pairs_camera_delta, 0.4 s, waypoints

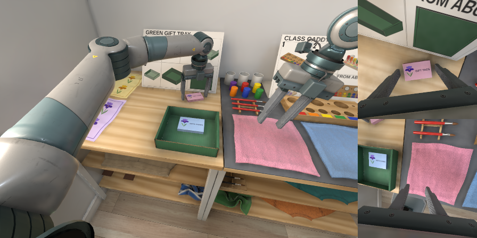R 284 6 467, -20 71 68, 96 27 1, 50. L 80 -120 776, -3 66 75, 97 -15 17, 112. Base. Head 20 42. Camera 451, 0 -74 -67

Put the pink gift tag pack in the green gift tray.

R: position x=+0 y=+0 z=+0 | L: position x=+0 y=+0 z=+0 rotation rx=+0.1 ry=+0.0 rz=+0.0 grip=-10 | head pan=+0.0 tilt=-0.1
